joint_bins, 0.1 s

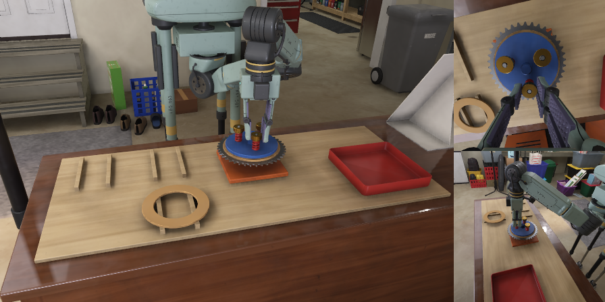R joints -38 111 69 69 75 116 152, 778 4 123, 0 0 -100, 19 98 0, 25. Torso joints 603. Base. Camera 1520 -256 520, -84 21 -50, 24 97 1

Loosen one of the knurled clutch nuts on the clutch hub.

127 130 131 128 125 126 84 35 128 128 128 128
